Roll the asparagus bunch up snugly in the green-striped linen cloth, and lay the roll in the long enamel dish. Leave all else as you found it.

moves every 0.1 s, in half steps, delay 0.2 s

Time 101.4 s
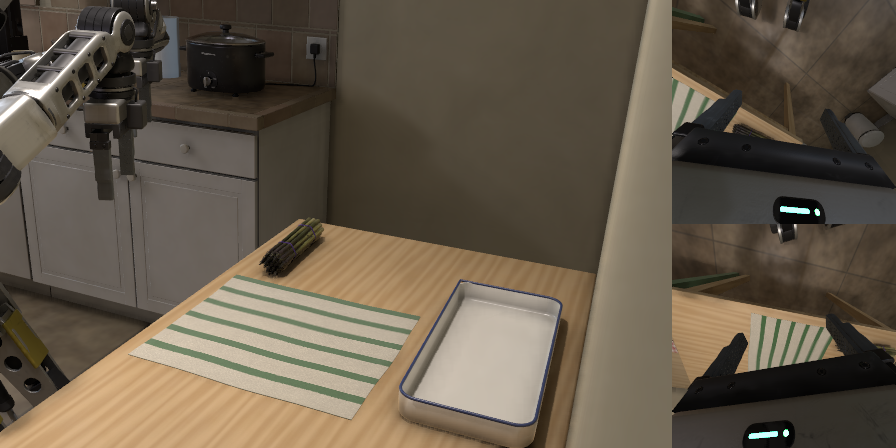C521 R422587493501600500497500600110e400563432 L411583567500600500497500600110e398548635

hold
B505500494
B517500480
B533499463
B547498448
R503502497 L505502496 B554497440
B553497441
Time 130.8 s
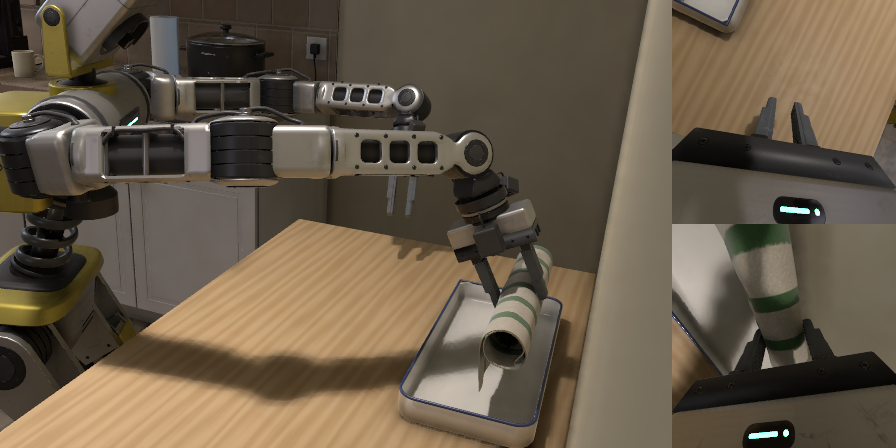C521 R567613463543588482582453467051e473561454 L532616553490585448402500518022e472573611

hold
R492530502500502500500
R483560506501504497500
R473570507
R468558511
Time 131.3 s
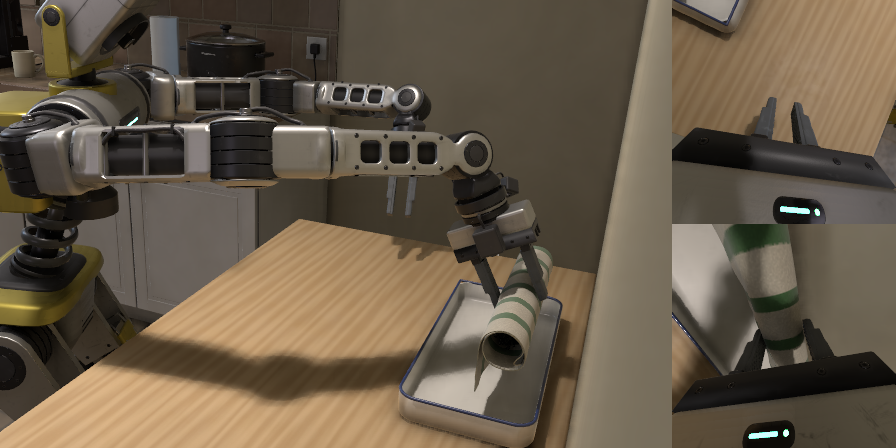C521 R566615464543588482582453467051e473562453 L532616553490585448402500518022e472573611

R464546514e495500478
R467536515
R473522513
R478516509500500500514
R487508504498500501513
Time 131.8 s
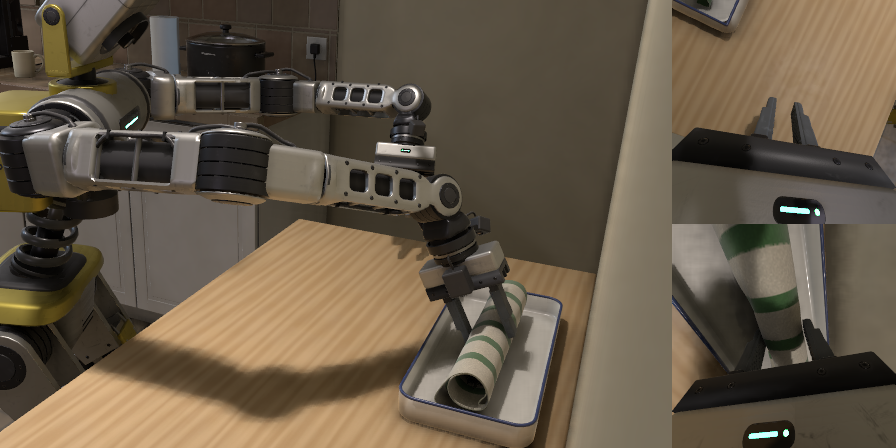C521 R558630467544588482581452465051e471564446 L532616553490585448402500518022e472573611

R494502502
hold
hold
hold
R480458509
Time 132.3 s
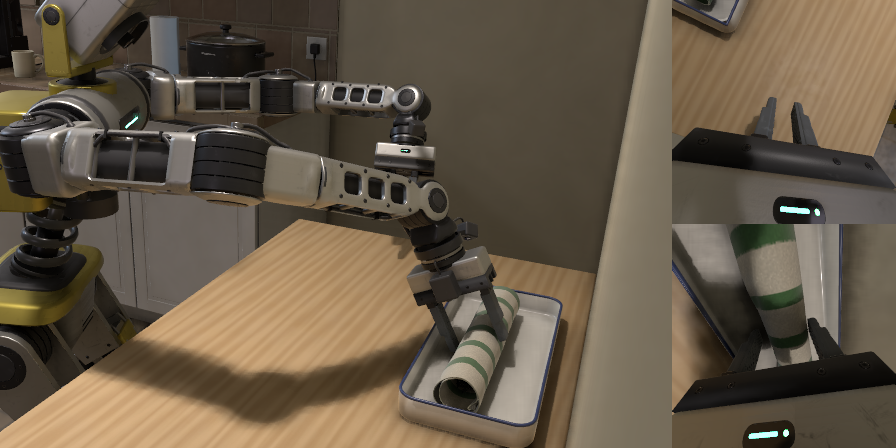C521 R555633468544588482581452466064e470564445 L532616553490585448402500518022e472573611

R456416521
R434396530
R419404535
R409410538
R409420538e463444478
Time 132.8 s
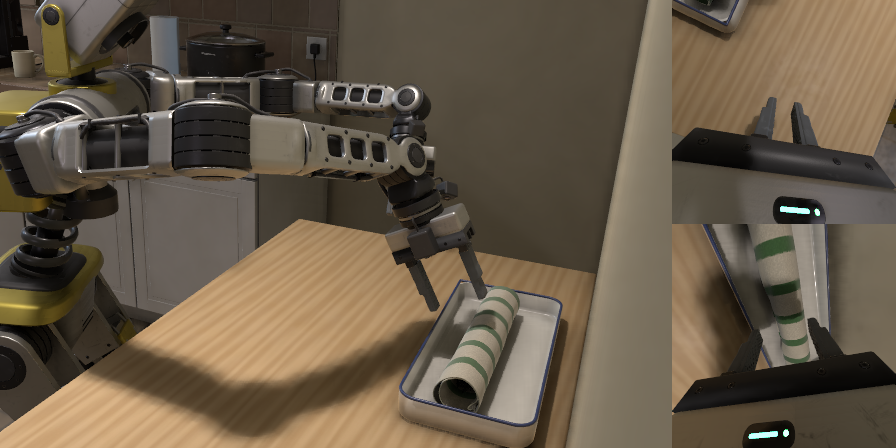C521 R545616473544588482581452466064e466555440 L532616553490585448402500518022e472573611

R440452524
R479484507
hold
hold
hold
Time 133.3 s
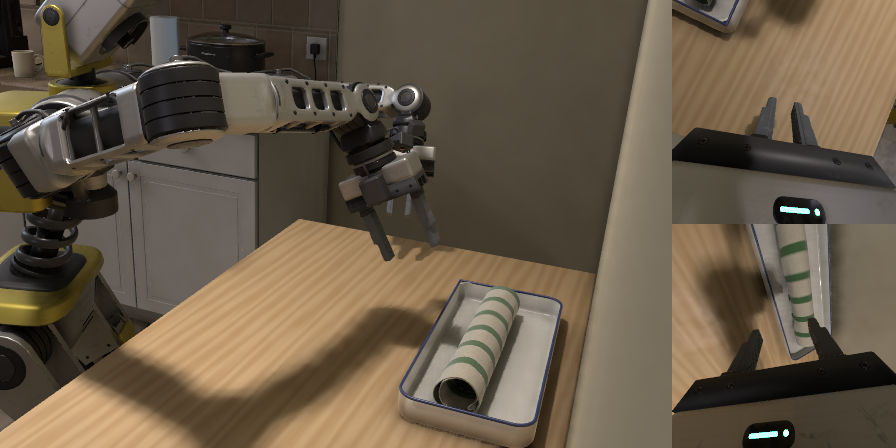C521 R530603479544588482581452466064e459544434 L532616553490585448402500518022e472573611

hold
hold
hold
hold
hold
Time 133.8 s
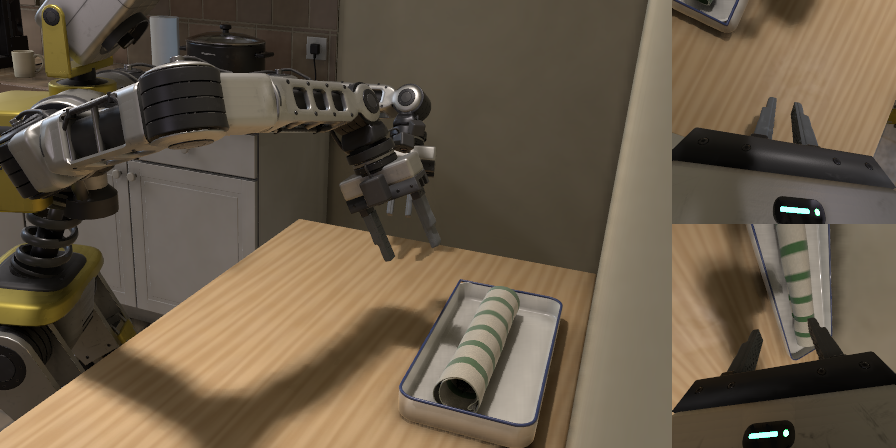C521 R530603479544588482581453466064e459544435 L532616553490585448402500518022e472573611

hold
hold
hold
hold
hold
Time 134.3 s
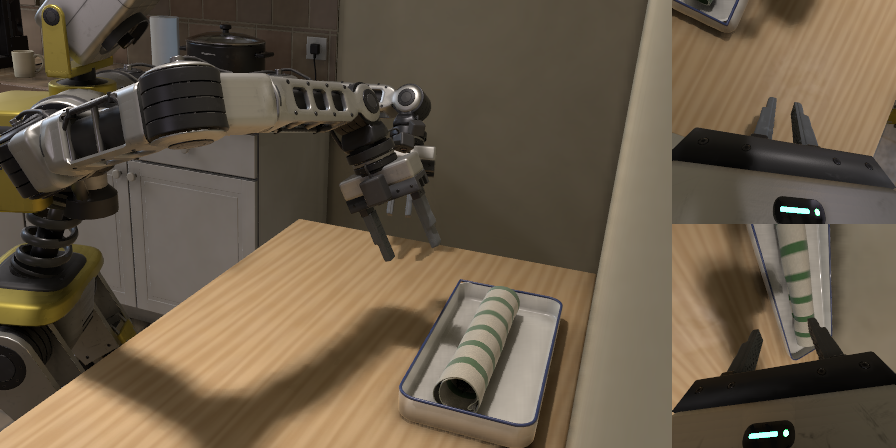C521 R530603479544588482581453466064e459544435 L532616553490585448402500518022e472573611

done
